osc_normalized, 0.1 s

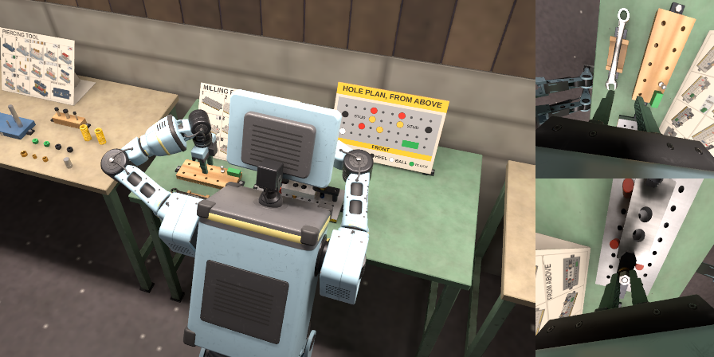R 479 95 104, 0 0 -100, -88 -48 0, 18. L 375 336 167, 0 0 -100, 100 -1 0, 36. Base. Camera -751 -342 1468, 64 25 -73, 33 -94 -4

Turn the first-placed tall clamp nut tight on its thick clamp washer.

[0.000, 0.000, 0.000, -0.001, -0.001, 0.263, 0.40, 0.000, 0.000, 0.000, 0.000, 0.000, 0.000, 0.34, 0.000, 0.000, 0.000]
